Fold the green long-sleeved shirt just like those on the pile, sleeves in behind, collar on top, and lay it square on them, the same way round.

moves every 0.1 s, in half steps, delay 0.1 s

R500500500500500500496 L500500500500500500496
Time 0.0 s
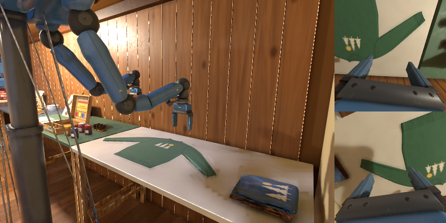C510 R516567503500600500428500570094e448529466 L435553614500600500428500570094e379518562

R500498503500490500500 L500500500500510500500
R499498507500476500493 L503500500500524500493
R498498516500470500500 L504500501500530500500
R494496526500468500494 L507500501500534500496
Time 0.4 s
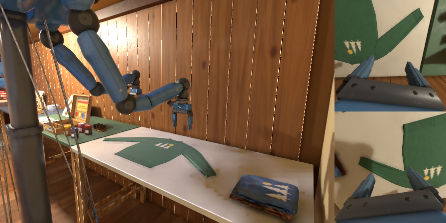C510 R516567504500600500421500561087e448529466 L435553614500600500437500578087e379518562

R493494535500466500500 L512502502500534500500
R493494541500466500497 L513504503500534500496
R493492551500466500500 L516504502500534500500
R494490556500466500496 L517504501500534500497
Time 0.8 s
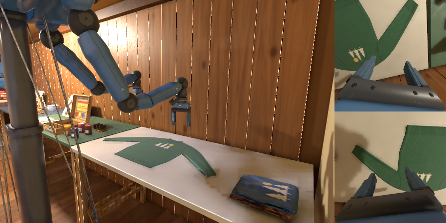C510 R515566511500600500409500542080e449528469 L437553615500600500457500590079e381516563

R491490559500466500500 L519504502500532500500
R490490564500466500496 L520504503500532500496
R489490568502466501500 L520506503500534500500
R490488571502468501497 L522506505501534498496
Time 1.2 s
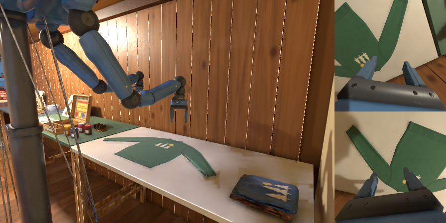C510 R513564526500600499401500513072e452525476 L442555616500600500484500599072e383514564

R490488571501468498500 L523504503501534498500
R490490571501466498496 L522504502500534500497
R490490571500466500500 L522506502500534500500
R489488568500466500496 L523504503500532500496
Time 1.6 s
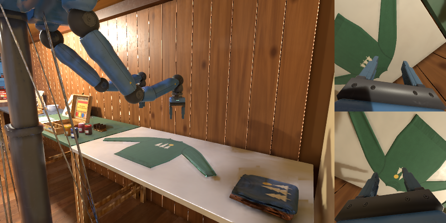C510 R510562542500600500401500487065e454519486 L447556616500600500511500599065e386511565

R490490564500466500500 L520504503500532500500
R493490561502468501497 L519504502500534500496
R492490555502468501500 L516506502500534500500
R491492549501466498496 L516502502500534500497
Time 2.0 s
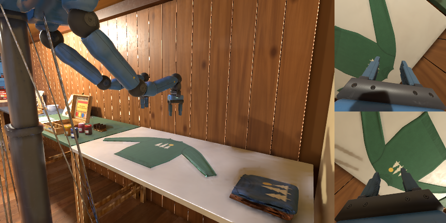C510 R509560556499600500407499462058e457512495 L452558617500600500536500593057e390507566

R492492542501466498500 L514502501500534500500
R494492536500466500496 L512502502501532498496
R496494527500466500500 L507500501500532497500
R498498516500468500500 L506500499500534500500
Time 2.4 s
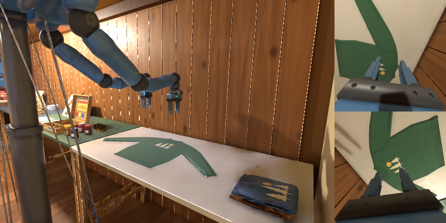C510 R507558565500600499421499439050e458505502 L455558618500600500559500581050e392505567

R499498507500476500500 L503500500500524500500
R500498503 L501500498500510500500
hold
hold
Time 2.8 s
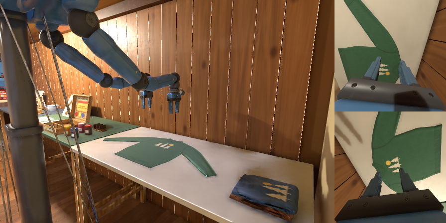C510 R507558567500600499430500429050e458503504 L455558618500600500570500571050e393504567

hold
B502497502
B507489506
B513477511
R507504498502500501500 B518467516
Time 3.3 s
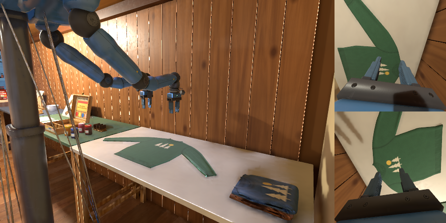C510 R508558568501600499431500428050e460503504 L456558618501600500569500572050e394504567

R511506496 B522461519
B525458521
B525458521
B523461520
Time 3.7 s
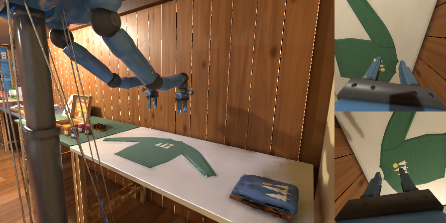C510 R523558571500600500435500424050e476504505 L468558618500600500564500576050e407504564

B519468517
B513477512
B507487507
hold
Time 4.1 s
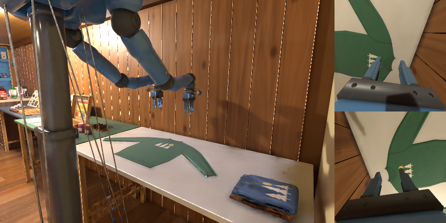C510 R533559575499600500439500421050e491504507 L476559620500600500561500579050e419504562

hold
hold
hold
hold
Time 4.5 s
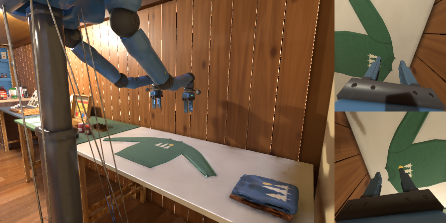C510 R532558575500600500439500421050e492504507 L474558620500600500561500579050e419504562

hold
hold
hold
hold
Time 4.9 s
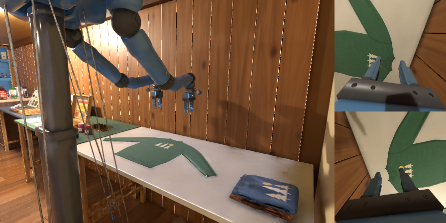C510 R533559575500600500439500421050e492504507 L476558620500600500561500579050e419504562

hold
R497500500 L497502500
R500510500e500510500 L500510500e500510500
R501522499e500522500 L501520499e500522500
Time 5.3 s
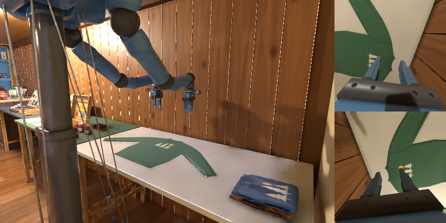C510 R532559575500600500439500421050e492504507 L475559620500600500561500579050e419504562

R501532499e500534500 L501530499e500532500
R501540501e500538500 L500540500e500538500
R500548500e500540500 L500548500e500540500
R500546500e500540500 L500548500e500540500
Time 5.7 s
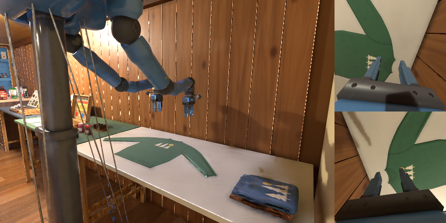C510 R533567575500600500439500421050e492510507 L475567619500600500561500579050e419510562

R499540499e500540500 L500540500e500540500
R499538499e500540500 L500536500e500540500
R499538499e500540500 L500538500e500540500
R500540500e500540500 L499540499e500540500
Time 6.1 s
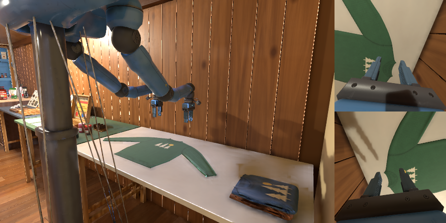C510 R533577575500600500439500421050e492519507 L475576620500600500561500579050e419519562

R500538500e500540500 L499538499e500540500
R500538500e500540500 L500538500e500540500
R500540500e500540500 L500540500e500540500
R500540500e500540500 L500540500e500540500
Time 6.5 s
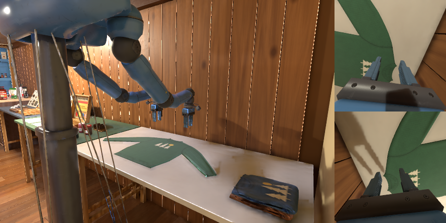C510 R533586575500600500439500421050e492528507 L475586620500600500561500579050e419528562

R500538500e500540500 L500540500e500540500
R499538499e500542500 L500538500e500540500
R499538499e500542500 L499538499e500542500
R500540500e500540500 L499540499e500542500
